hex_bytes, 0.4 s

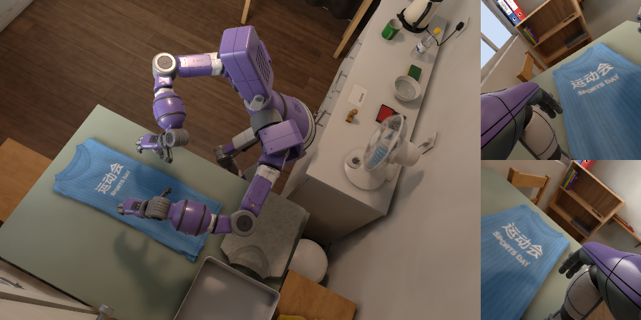R -122 1507 661, 0 100 1, -96 0 28, 73, tips 15 3 125, 21 91 125, 4 91 125, -13 91 122. L -155 1507 416, 0 100 0, 96 0 -28, 74, tips 15 -2 125, 21 -91 126, 4 -91 125, -12 -92 122. Base. Camera 2426, 15 91 40, 99 -16 0

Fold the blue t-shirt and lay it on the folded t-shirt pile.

A236918AD7F680398337D8008008008018158008008008007FF8158007A66DE8A780580197638D800800800800800800800800800800800800800800800
